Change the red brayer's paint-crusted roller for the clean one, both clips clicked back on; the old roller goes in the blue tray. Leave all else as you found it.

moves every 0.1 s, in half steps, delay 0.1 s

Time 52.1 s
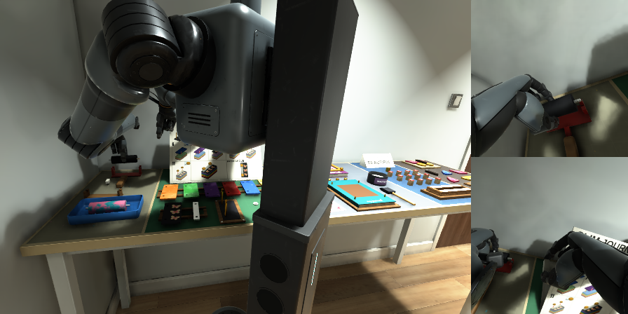C517 R420548478473596495504507600010t516528623i525565624m506545563r486543556e509496502 L375576484508600502548498412016t516476623i525432625m506455563r486458556e413528375

hold
hold
hold
hold
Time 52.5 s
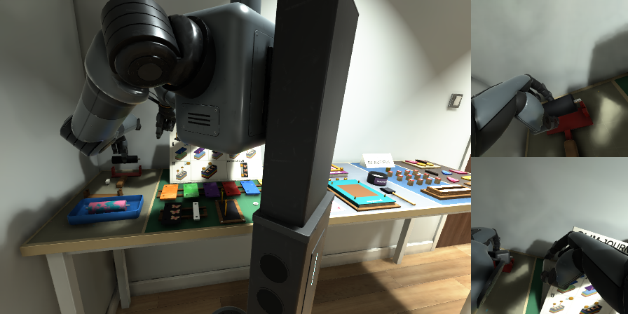C517 R420548478473596495504507600010t517528623i525565624m506545563r486543556e509496502 L375577484507600502548499412016t516476623i525432625m506455563r486458556e413527377

L502506501499500502500
L502514501
L503520503499500502500
L503526503
L502524501
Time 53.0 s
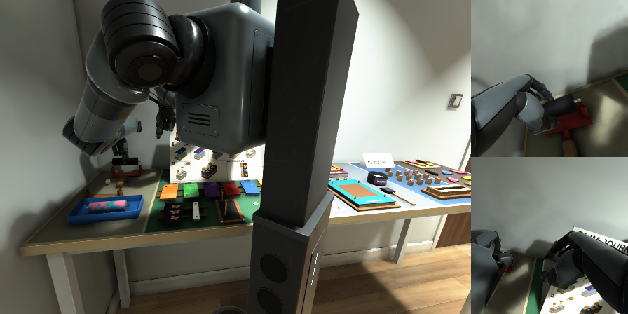C517 R420548478473596495504507600010t517528623i525565624m506545563r486543556e509496502 L375581485506600502548499412016t516476623i525432625m506455563r486458556e415527378

L500522500
L500518500
L501518498
L501518498
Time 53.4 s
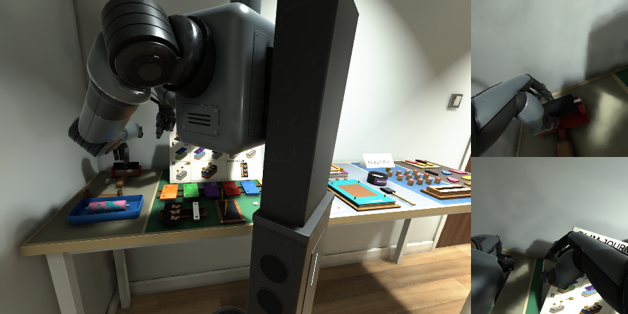C517 R420548478473596495504507600010t517528623i525565624m506545563r486543556e509496502 L375585485506600501548498412016t516476623i525432625m506455563r486458556e416528379

L500520500
L499512502
L500506500
L501506498
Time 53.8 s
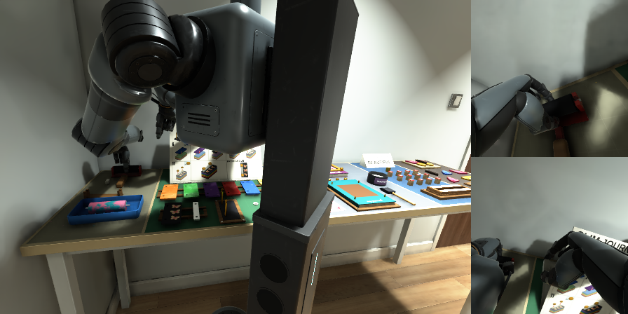C517 R420548478473596495504507600010t517528623i525565624m506545563r486543556e509496502 L375589485506600502548499412016t516476624i525432625m506455563r486458556e417528380

Lt503486497i499513497
Lt501495499i500505499
Lt500501500i500499500
Lt500501500i500499500
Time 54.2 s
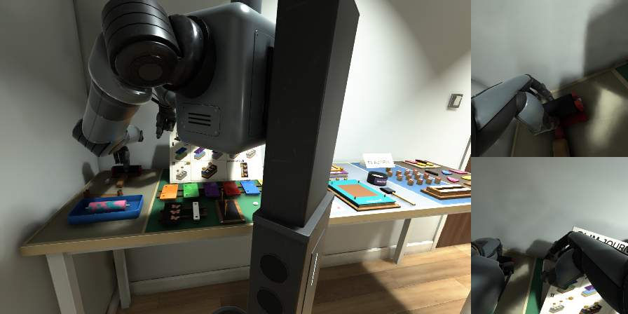C517 R421548478473596495504507600010t517528623i525565624m506545563r486543556e509496502 L376589485506600502548499412018t516477623i526431625m506455563r486458556e417528380

Lt500502500i500498500
Lt500502500i500498500
Lt500507500i500494500m500500502r500501502
Lt501507500m500500506r500501505
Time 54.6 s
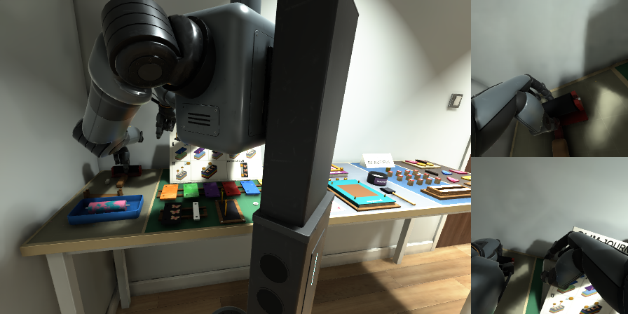C517 R420548478473596495504507600010t517528623i525565624m506545563r486543556e509496502 L375590485506600501548499412021t516479624i526429625m506455563r486458556e418528380

Lt501505500r500500506
Li500498500m500500506r500501506
L500498500m500500505r500501505
L500490500m500501505r500501504
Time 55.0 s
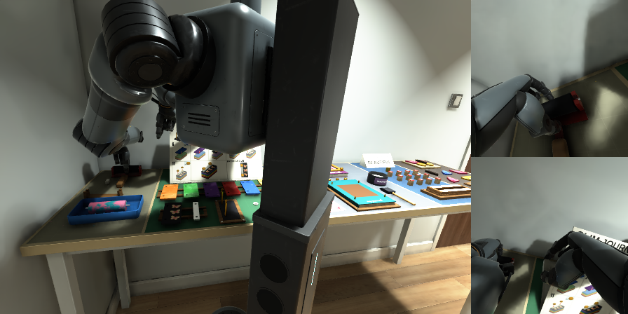C517 R420548478473596495504507600010t517528623i525565624m506545563r486543556e509496502 L376590485506600501548499412029t517485624i526424625m506456570r487459563e418528380

L500480500
L499464497
L497452492r500500501
L493456471501500498500
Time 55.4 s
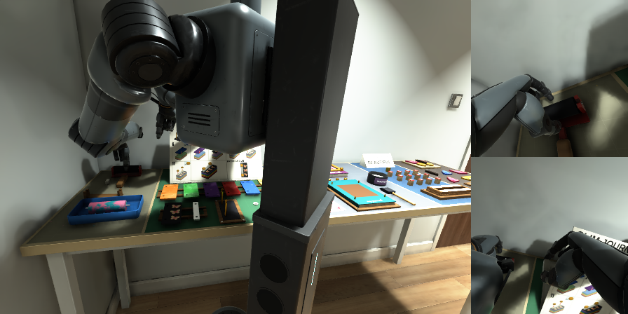C517 R420548478473596495504507600010t517528623i525565624m506545563r486543556e509496502 L375584485505600502548499412029t517485624i526423625m506457574r487460566e416528379

L489466449502498496500t500497500i500502500
L483482425502498495500
L481498409502498495500t500491499i499508499m500500498r500500498
L482518411501496494500t500499500i500501500m500500501r500501500e489522416
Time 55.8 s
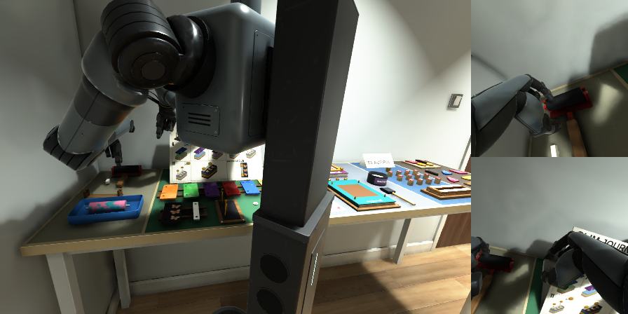C517 R420548478473596495504507600010t517528623i525565624m506545563r486543556e509496502 L372577472508600503549499413026t517483624i526425625m506457574r487460567e412532367

L483532423t500493499i499506499m500500499r500500499
L488532447497498497500t500501501i500498501m500500501r500500501
L493526471t500501500
L496514489
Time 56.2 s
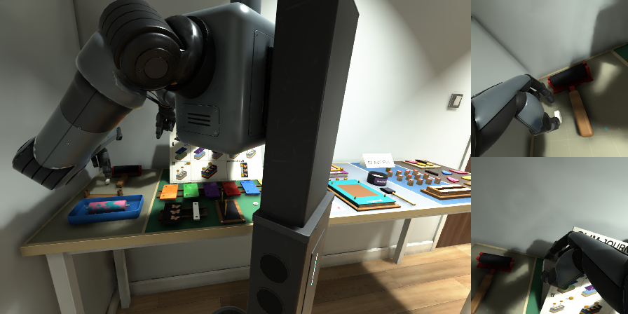C517 R420548478473596495504507600010t517528623i525565624m506545563r486543556e509496502 L369584457510599503551497414021t517479624i526428625m506457574r487460566e411536351

hold
hold
hold
L501508498500498500500
L501518498499496502500
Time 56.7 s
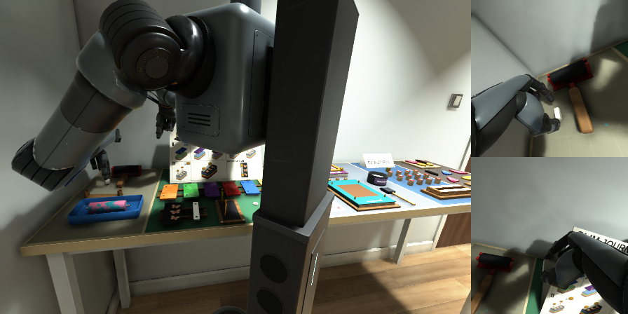C517 R420548478473596495504507600010t517528623i525565624m506545563r486543556e509496502 L368584456510599503551497414022t517480623i526427625m506457574r487460567e411536351

L501526498499496502500
L503528499
L502522501
L500514500
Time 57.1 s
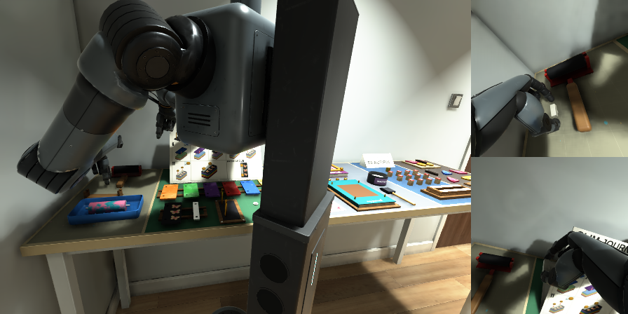C517 R420548478473596495504507600010t517528623i525565624m506545563r486543556e509496502 L369590456510599503553497415022t517480623i526427625m506457574r487460567e412538351

hold
hold
Lt500498500i499504499
Lt500492500i499510499
Lt500489501i499513500
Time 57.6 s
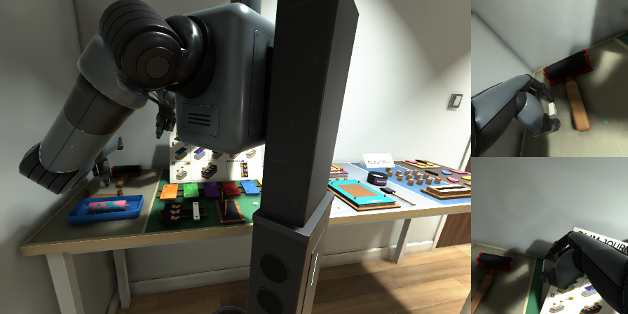C517 R420548478473596495504507600010t517528623i525565624m506545563r486543556e509496502 L369591456510600503553497415022t517480623i526427625m506457574r487460567e413538352

Lt500489500i499510500
Lt500497500i500500499
Lt501497498i500504498r500500499
Lt502493497i500509496m500500497r500500497
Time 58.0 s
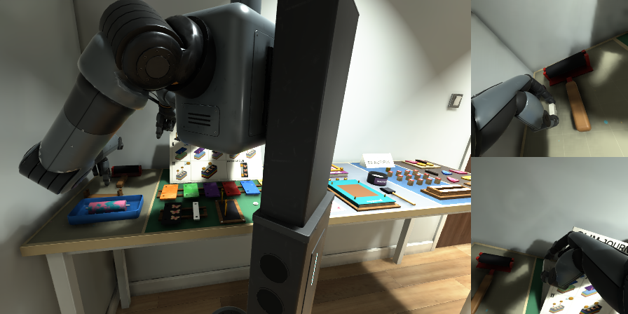C517 R421548478473596495504507600010t517528623i525565624m506545563r486543556e509496502 L369591456510600503553497415011t516473624i525435625m506457574r487460567e413538352

Lt502491497i499512496
Lm500500497r500500497
L500494500t501489498m500500497r500500497
L499486502t502489498m500500497r500500497
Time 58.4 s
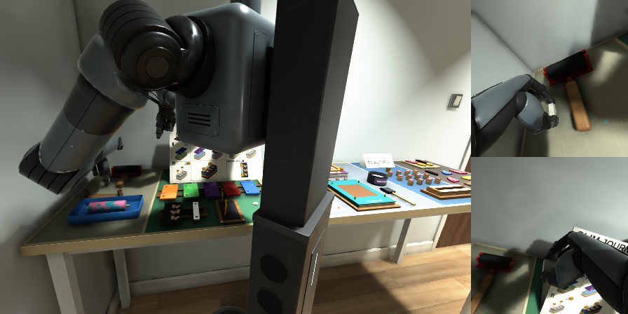C517 R420548478473596495504507600010t517528623i525565624m506545563r486543556e509496502 L369591456510600503553497415010t516473623i525437624m506457571r487460563e413538352

L498472505m500500497r500500497
L496460509m500500497r500500497
L494452519
L492452529i499510497m500500497r500499498
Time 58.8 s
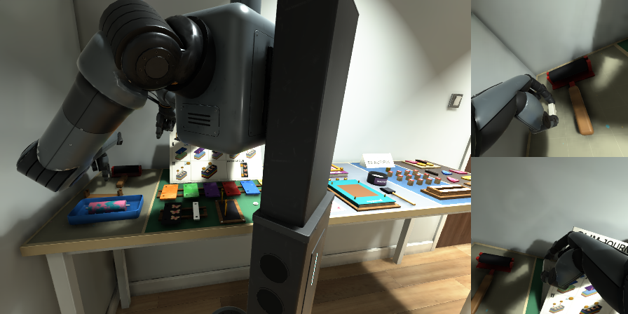C517 R420548478473596495504507600010t517528623i525565624m506545563r486543556e509496502 L368584458509600503553497415010t516473623i525436624m506456567r487460559e411536353

L487464540500502500500
L484480547500504500500
L482490556500506500500m500499498r500499499
L481496559500506500500
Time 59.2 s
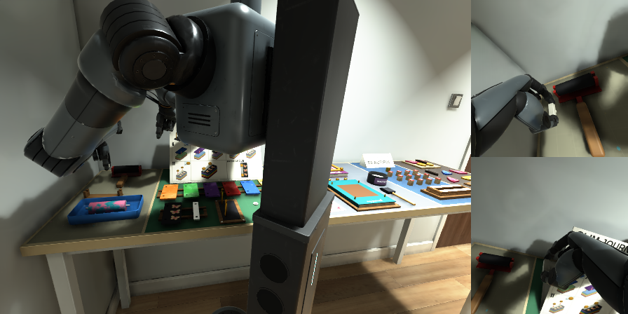C517 R420548478473596495504507600010t517528623i525565624m506545563r486543556e509496502 L365578467510599502551497414010t516473623i525436624m506456565r487459558e409530365

L481498557502506501500
L484498552502506501500
L488498538
L491498525
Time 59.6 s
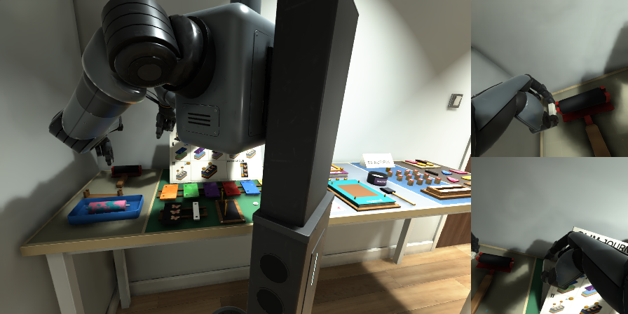C517 R420548478473596495504507600010t517528623i525565624m506545563r486543556e509496502 L362578478510599502547497412011t516473623i525436624m506455564r487458557e410523377

hold
hold
L498500499
hold
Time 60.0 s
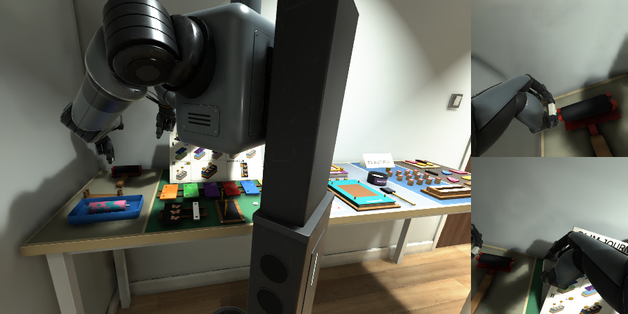C517 R420548478473596495504507600010t517528623i525565624m506545563r486543556e509496502 L361577481510599503547497412011t516473623i525436624m506455564r487458557e411520381

hold
L500504500499500502500
L499508502497498501500
L499512502497496501500
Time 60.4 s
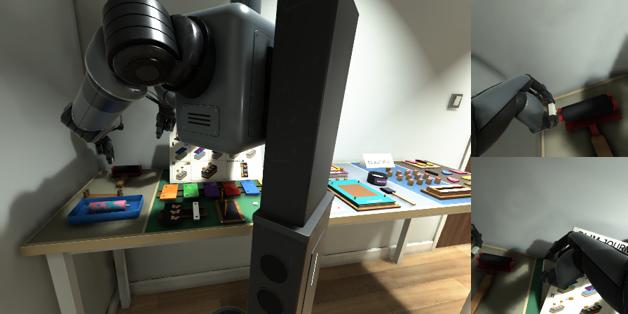C517 R420548478473596495504507600010t517528623i525565624m506545563r486543556e509496502 L361578482510600502547497412011t516473623i525436624m506455564r487458557e412520382

L499516502497496501500
L501518503
L502514501
L503512499
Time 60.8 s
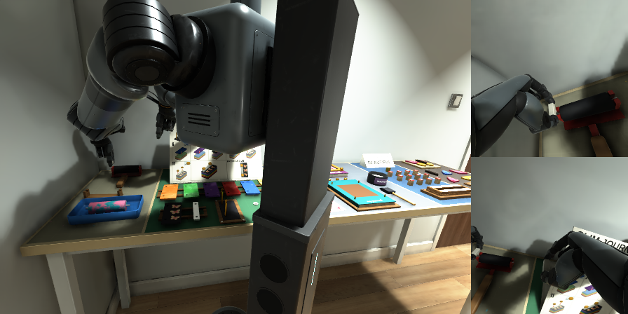C517 R420548478473596495504507600010t517528623i525565624m506545563r486543556e509496502 L361581482509600501549496413011t516473623i525436624m506455564r487458557e413519385

L504510500
L504508502
L504506502
hold
